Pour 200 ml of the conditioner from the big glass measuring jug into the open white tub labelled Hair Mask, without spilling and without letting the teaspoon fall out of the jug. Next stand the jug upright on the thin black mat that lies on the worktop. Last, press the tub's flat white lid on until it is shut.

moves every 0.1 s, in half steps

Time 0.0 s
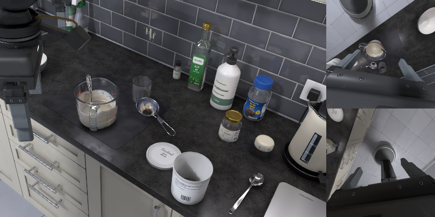C537 R456589354500600500517500402110e425506291 L439609481500600500483500599110e377525469

L500500500500500500460
L503506497501508496460
L507516490502518489460
L511526485502528483460
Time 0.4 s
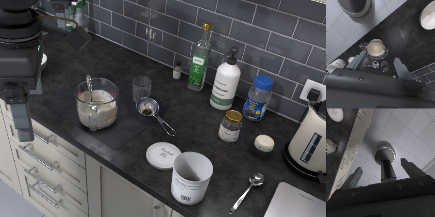C537 R456589354500600500517500402110e425506291 L440612480505600501491500600073e375526470

L511530485502532480460
L512530484503532479460
L512530484506532478460
L512530484508532480463
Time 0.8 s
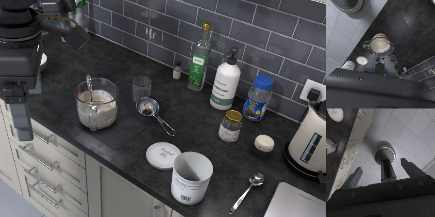C537 R456589354500600500517500402110e425506292 L442618477520598501514496599015e368532476

R500500497 L513530482509534478500
L512530481509534478500
L511530483512532478500
L509530484512532478500
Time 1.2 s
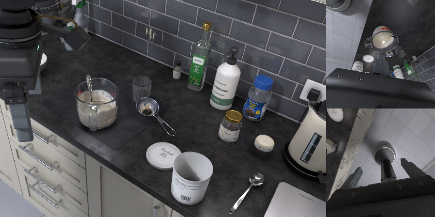C537 R456589354500600500517500402110e425506291 L445624474534594502535485592000e363540482

L509530484513530480500
L511528483513530480500
L511528483516530479500
L511530483516530479500
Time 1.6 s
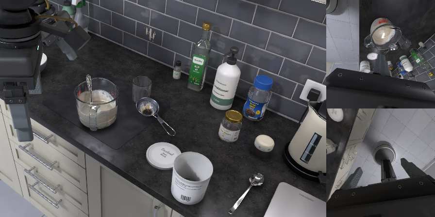C537 R456589354500600500517500402110e425506291 L447630470548588502551470580000e358550487

L511528483519530479500
L509528484519528479500
L508530483519526479500
L508530483520526481500
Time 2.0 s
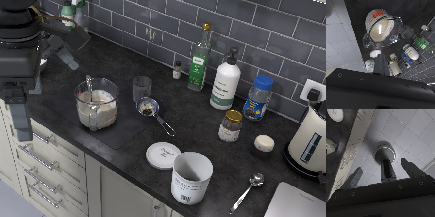C537 R456589354500600500517500402110e425506291 L449636467561579503560452564000e354564492

L508528483523526481500
L508526483523524481500
L506526481525524479500
L505528483525524479500
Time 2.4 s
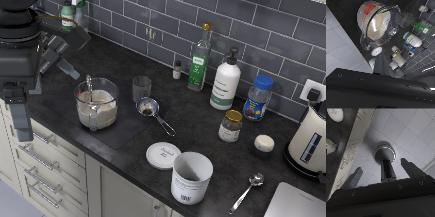C537 R456589354500600500517500402110e425506291 L450642463572569504561434543000e351573494

L503528481525524479500
L505528483526522480500
L505528483527520479500
L505528480527520479500
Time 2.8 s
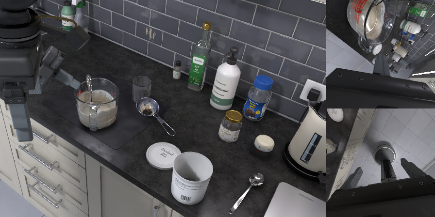C537 R456589354500600500517500402110e425506291 L451648460582558504556420520000e349579495

L503526481530518479500
L503526481530518479500
L504526484530518479500
L504526484532516477500
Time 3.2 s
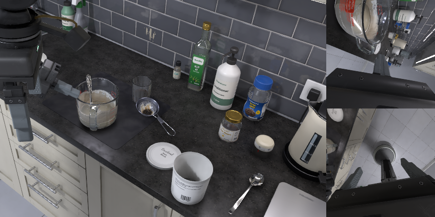C537 R456589354500600500517500402110e425506291 L452654456589545503545411496000e352589496

L502526483533514479500
L502526483533512479500
L504524484533510479500
L504526484533510479500
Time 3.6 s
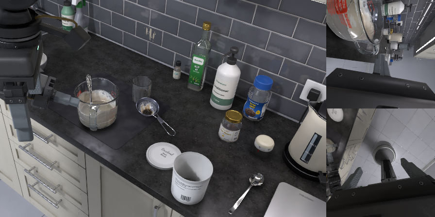C537 R456589354500600500517500402110e425506291 L452659453595531504530409471000e357606496

L502528486532508477500
L500538494527506476500
L500550506522504476500
L499550513513502480500
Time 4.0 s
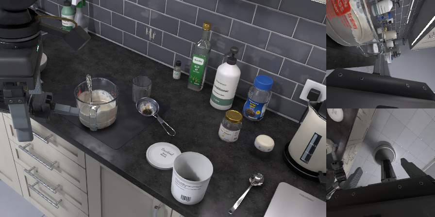C537 R456589354500600500517500402110e425506291 L452668452599514504515412454000e360621493

L499542516505500486500
L501526511501500490500
L502512504
L500502500
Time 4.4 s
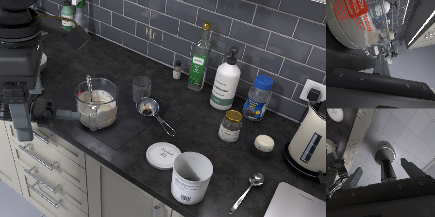C537 R456589354500600500517500402110e425506291 L452672454600508504509412453000e361627491

hold
hold
L516508506
L532514510
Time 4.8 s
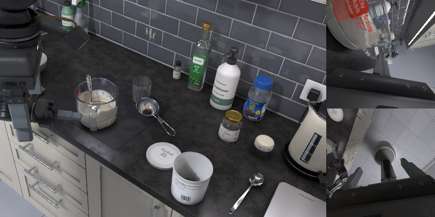C537 R456589354500600500517500402110e425506291 L454673455600508504509412453000e361627491

L537514510
L533510506500498503500
L527504503
L524500500
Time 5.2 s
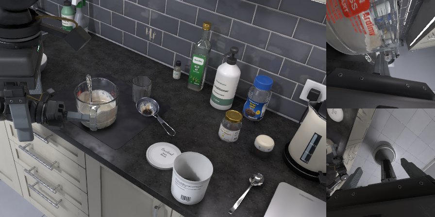C537 R456589354500600500517500402110e425506291 L461675456599509505510412453000e364629490

L521502500
L521502500
L517500499
L511500499500500500540
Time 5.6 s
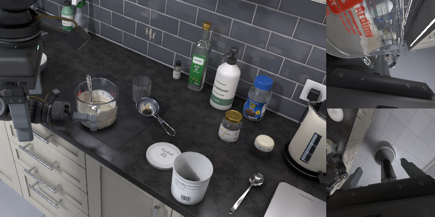C537 R456589354500600500517500402110e425506291 L465675456599509504510412453000e366631490

L506500500500500500540
L503500500500500500540
L500500500500500500540
L500500500500500500540
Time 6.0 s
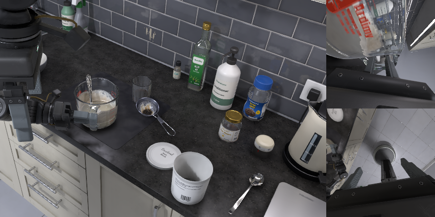C537 R456589354500600500517500402110e425506291 L465676456599509505510412453032e367631490

L500500500500500500540
L500498500500500500540
L500498500501500499540
L500498500501500499540
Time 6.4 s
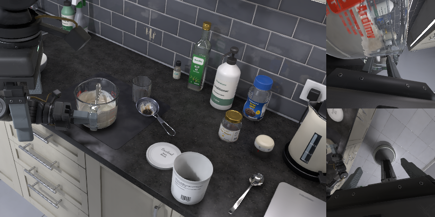C537 R456589354500600500517500402110e425506291 L465676456599509505510412454033e366631490

L500498500501500499540
L500498500503502500540
L500498500503502500540
L501498499501500499540
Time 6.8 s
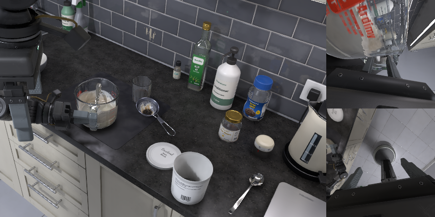C537 R456589354500600500517500402110e425506291 L465676456599509504510412454033e366631490

L501498499503500500540
L500498497503500500540
L499496499503500500540
L499496499503500500540
L499496499503500500540
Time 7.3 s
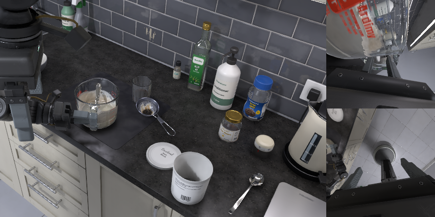C537 R456589354500600500517500402110e425506291 L465676456599509504510412454033e366631490

L499496499503500500540
L500496497503500500540
L500496497503500500540
L499496499503500500540
L499496499503500500540
L499498499503500500540
L499498499503500500540
L499496499503500500540
L499496499503500500540
L500496500503500500540
